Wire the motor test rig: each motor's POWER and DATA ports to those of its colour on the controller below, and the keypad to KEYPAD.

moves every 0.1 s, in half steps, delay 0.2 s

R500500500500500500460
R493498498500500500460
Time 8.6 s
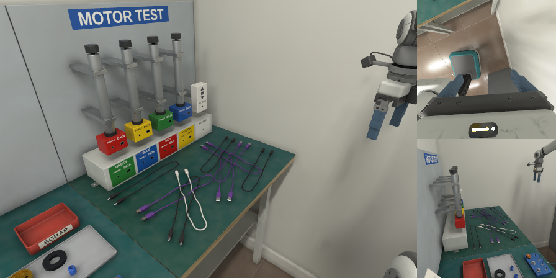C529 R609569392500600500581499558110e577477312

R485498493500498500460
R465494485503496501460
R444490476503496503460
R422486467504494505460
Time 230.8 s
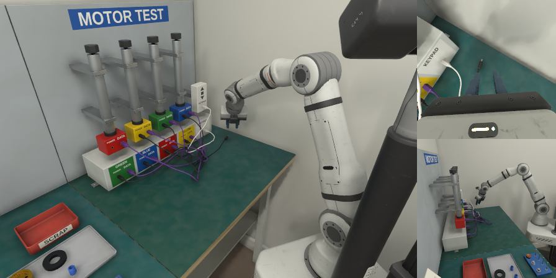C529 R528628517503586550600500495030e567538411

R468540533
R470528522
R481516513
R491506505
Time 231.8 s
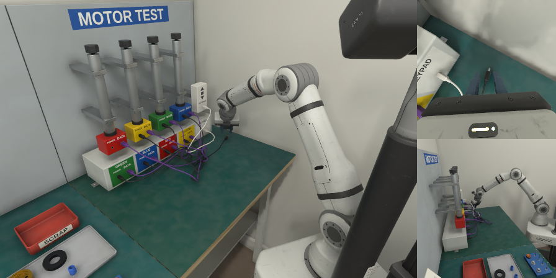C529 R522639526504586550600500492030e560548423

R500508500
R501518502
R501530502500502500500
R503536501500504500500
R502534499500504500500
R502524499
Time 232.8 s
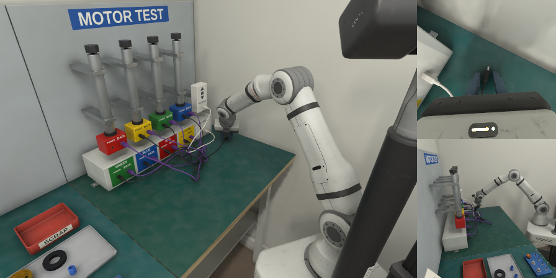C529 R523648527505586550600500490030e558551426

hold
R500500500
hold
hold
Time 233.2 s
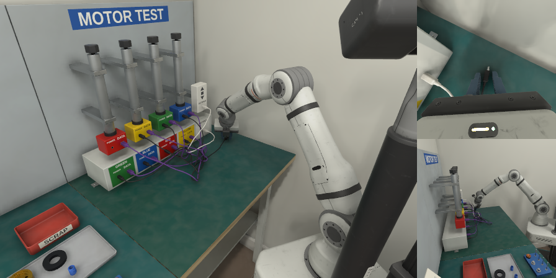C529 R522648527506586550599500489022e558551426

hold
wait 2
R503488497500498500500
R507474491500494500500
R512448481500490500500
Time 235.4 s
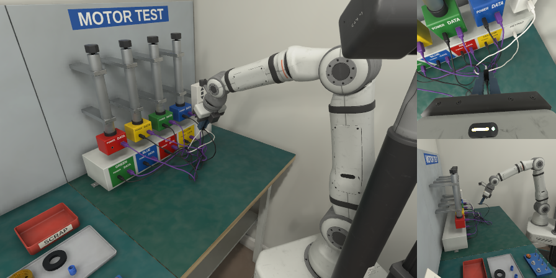C529 R493606473471585543583499556011e573528385

R421488431500476500500
R423494437500480500500
R425498443499484503500
R430500449498486501500
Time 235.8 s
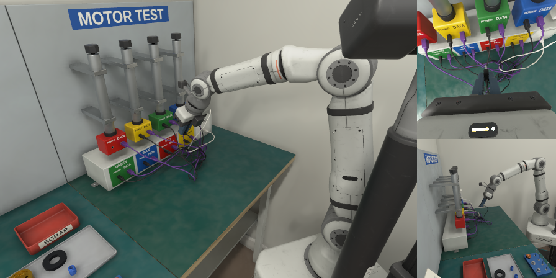C529 R476602456464585537571499570011e570528382

R435500458500490500500
R441502462
R445502467
R450502470
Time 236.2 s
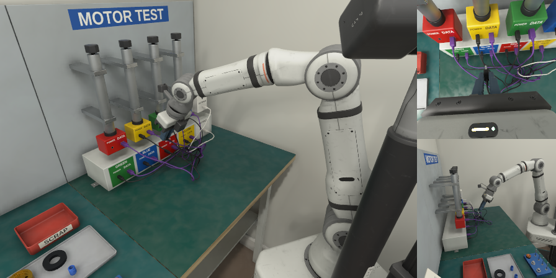C529 R460602445460585534563499577011e564530382

R453502473
R464500479
R478500487
R492500495
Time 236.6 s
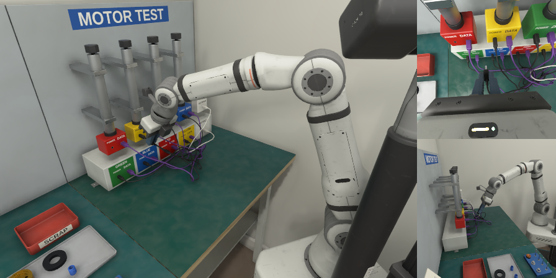C529 R449603438460585534563499577011e557532382

hold
hold
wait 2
R493500498
R485500495
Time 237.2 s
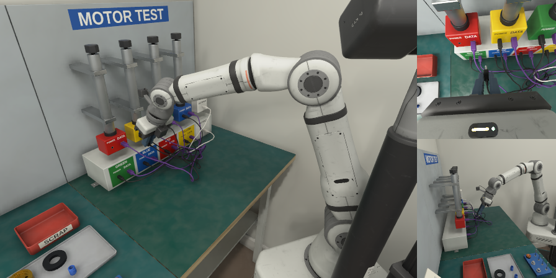C529 R448603437460585533563499577011e555533382

R474504493
R464504490
R455506489
R453506488
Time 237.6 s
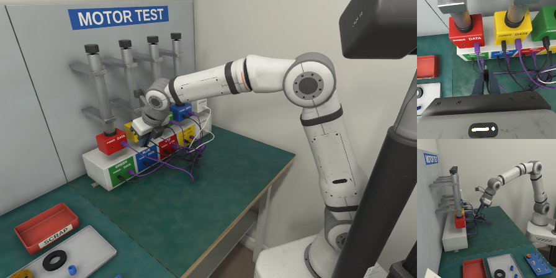C529 R444603436460585533563499577011e552534383

R450506487
R451506489
R454508492
R457510495
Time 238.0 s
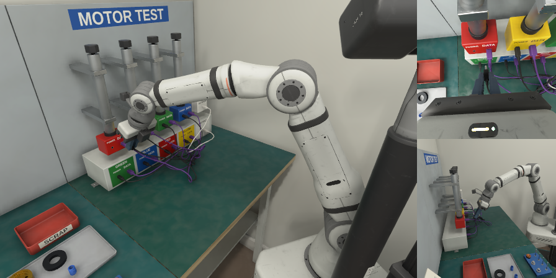C529 R434604434460585533563499577011e544538384

R463510503
R468512512
R479510512499500503500
R488506509
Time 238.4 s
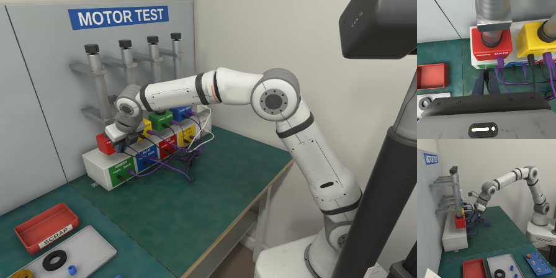C529 R425607433460585533563499577011e537543385

R495500504
hold
hold
hold
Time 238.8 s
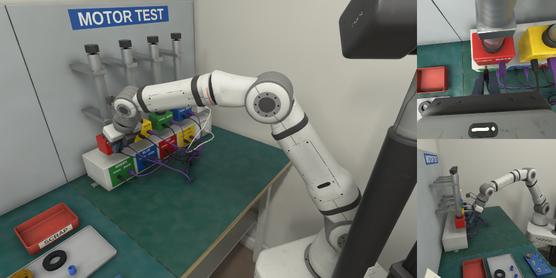C529 R423608435459585533563500577011e534545386

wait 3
R498500501
R495500504499500498500
R492500507
R490500508
R490498508
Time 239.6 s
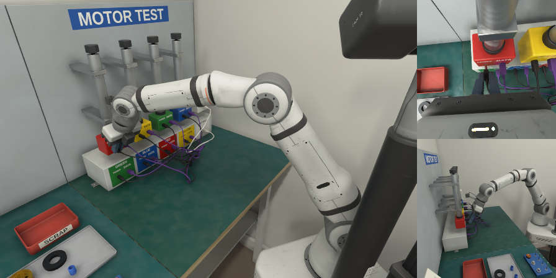C529 R422608436460586533563500577011e533546387

R491500510
R489500511
R488500513
R486500514
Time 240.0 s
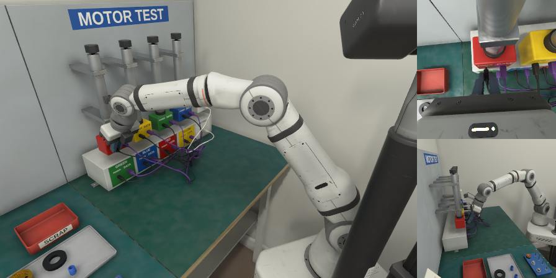C529 R421608436460586532563500577011e531547388

R484500515
R486500514
hold
hold
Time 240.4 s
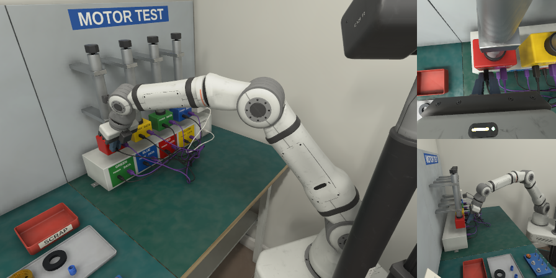C529 R420608437461586532563500577011e529549389

R494500507504500505500
R503502501
R504500499
hold
hold
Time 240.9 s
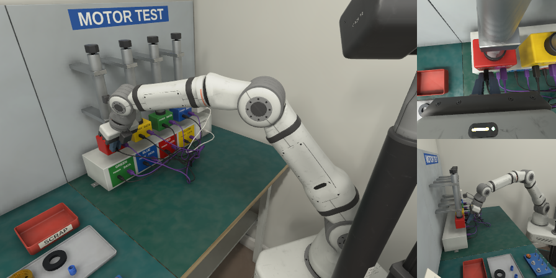C529 R420608437461586532563500578011e530548388

R500498500500500500500
hold
hold
hold
R500500500500500500519
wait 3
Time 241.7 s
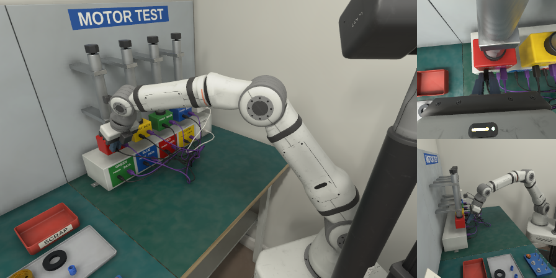C529 R420608437459585533563500578012e531548388

hold
hold
R504496499
R507490495
R515480488
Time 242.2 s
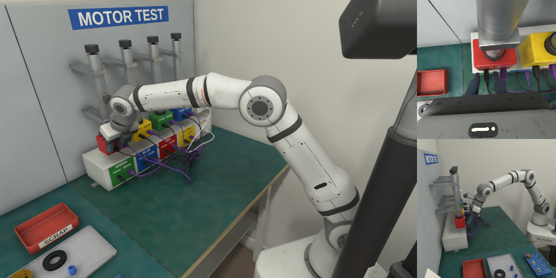C529 R420608437459585533563500578030e531548388

R524468478
R537460469
R552460457
R564464448500500500540
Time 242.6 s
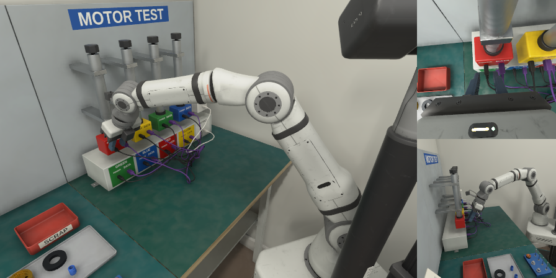C529 R424603434459585533563500578030e534545386

R572466441
R573470438
R569472444
R559476452
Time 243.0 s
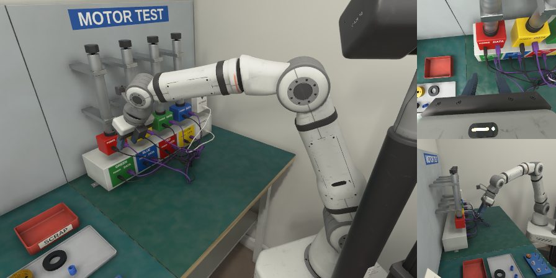C529 R435596424459585533563500578040e548536380

R541484467
R525492480
R510496492
hold
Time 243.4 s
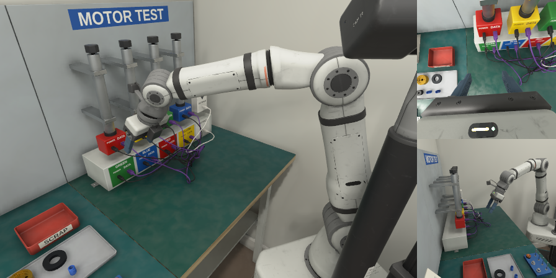C529 R448591414459585533563500578070e561530374

hold
hold
R500500500
hold
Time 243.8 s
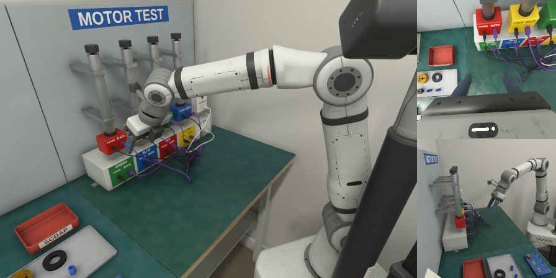C529 R449591413459585533563500578070e563529374

hold
hold
hold
hold
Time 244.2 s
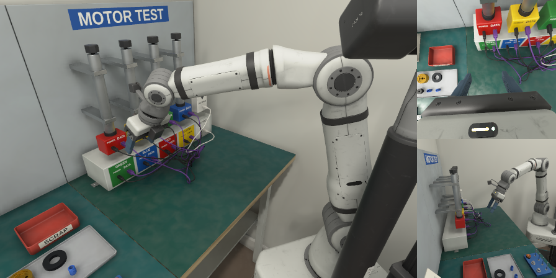C529 R449591413459585533563500578070e563529374

hold
hold
hold
hold
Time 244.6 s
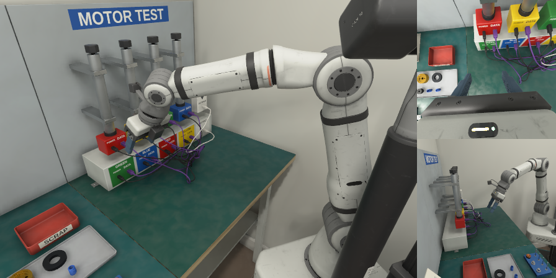C529 R449591413459585533563500578070e563529374

done
